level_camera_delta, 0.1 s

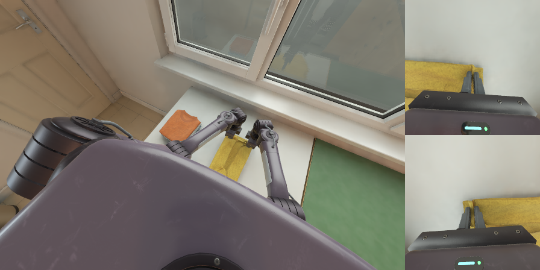R 280 744 328, 0 100 1, -50 1 -87, 9. L 171 745 387, 0 100 0, 50 0 86, 5. Base. Camera 762, 0 88 47, 100 0 0

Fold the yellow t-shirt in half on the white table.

R499504498499500500499 L498504498499500501501 B500500500
